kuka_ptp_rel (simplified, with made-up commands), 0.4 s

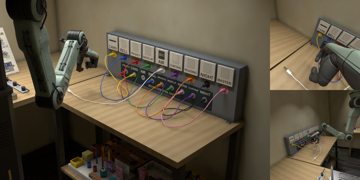R joints -33 7 121 -1 -89 24, 503 306 946, -5 24 -97, 97 22 0, 12, tips 22 34 128, 23 78 131, 8 52 90, -13 48 79. Torso joints 666. Camera -502 -1263 1620, 60 70 -39, 76 -66 0

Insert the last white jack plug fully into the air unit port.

PTP_REL {A1 -9.76, A2 -7.26, A3 -6.81, A4 -9.83, A5 15.33, A6 23.61}
GRIP(12.2)
